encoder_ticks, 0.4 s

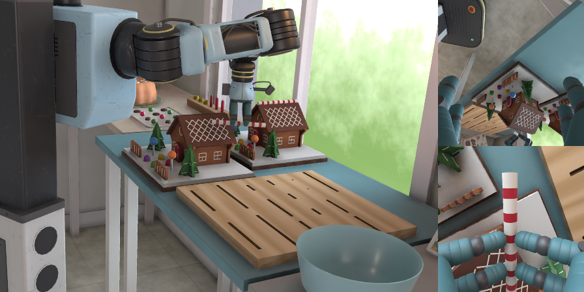R joints 102 31 -113 83 -78 76 14, 535 -157 954, -1 0 -100, -84 -55 1, 6, tips 19 -11 109, 19 11 109, -19 11 108, -19 -11 108. L joints 115 95 -107 121 -68 81 39, 383 309 1044, 11 -43 -90, 97 23 1, 112, tips 19 66 131, 19 -66 131, -19 -66 131, -19 66 131. Torso joints 718. Base. Camera -783 -903 1352, 82 50 -29, 54 -84 6
3207,2406,767,2990,1165,2908,2212,6,19,-11,109,19,11,109,-19,11,108,-19,-11,108,3356,3132,832,3429,1275,2966,2497,112,19,66,131,19,-66,131,-19,-66,131,-19,66,131,718,0,0,2048

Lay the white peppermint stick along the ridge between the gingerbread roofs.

3213,2298,819,2966,1183,2950,2069,0,19,-9,107,19,8,106,-19,8,106,-19,-8,106,3356,3132,832,3428,1276,2966,2497,112,19,66,131,19,-66,131,-19,-66,131,-19,66,131,718,0,0,2048
